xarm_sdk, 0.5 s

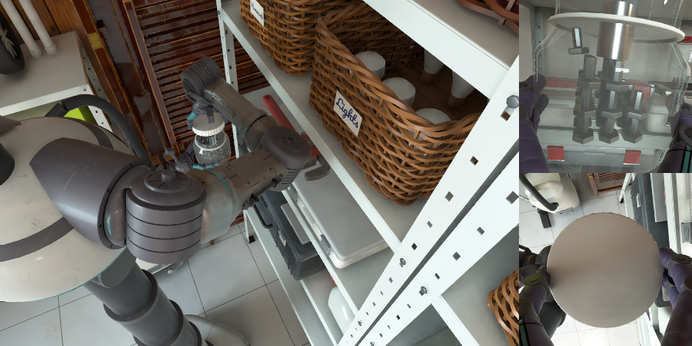R 379 -26 215, 24 20 -95, 64 -77 0, 70, tips 0 -42 97, 8 39 97, -8 39 97. L 368 -23 127, 68 -68 26, -70 -71 0, 82, tips 0 48 96, 8 -45 97, -8 -45 97. Camera -135 -371 801, 56 24 -79, 36 -93 -3
right.set_servo_cartesian([378.9, -25.7, 215.1, -180.0, -18.3, 39.6])
right.set_gripper_position(713)
right.move_thumb(0.0, -41.9, 96.5)
right.move_index(7.6, 39.4, 97.3)
right.move_middle(-7.6, 39.1, 96.6)
left.set_servo_cartesian([367.8, -23.1, 127.0, -0.7, -75.0, 135.9])
left.set_gripper_position(833)
left.move_thumb(0.0, 48.1, 95.9)
left.move_index(7.6, -44.7, 96.8)
left.move_middle(-7.6, -44.9, 96.6)

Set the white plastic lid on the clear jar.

right.set_servo_cartesian([373.4, -29.5, 199.9, -179.9, -17.2, 40.0])
right.set_gripper_position(560)
right.move_thumb(0.0, -22.9, 97.2)
right.move_index(7.6, 26.7, 98.1)
right.move_middle(-7.6, 21.2, 97.1)
left.set_servo_cartesian([367.8, -23.3, 127.4, -0.8, -74.9, 136.0])
left.set_gripper_position(682)
left.move_thumb(0.0, 12.4, 98.3)
left.move_index(7.6, -8.4, 95.7)
left.move_middle(-7.6, -14.0, 97.8)
